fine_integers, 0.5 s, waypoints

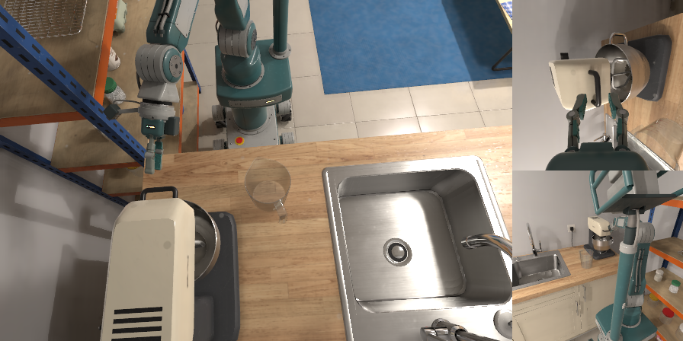R 554 -173 1225, 82 -23 -52, -53 1 -85, 32. Base. Camera 793 57 1775, -35 -4 -93, 8 99 -7
55449,-17295,122453,-15423,17746,-10970,3182,0,0,0

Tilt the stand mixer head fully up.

59440,-16949,120117,-15417,17729,-10992,3183,-6,-10,-1
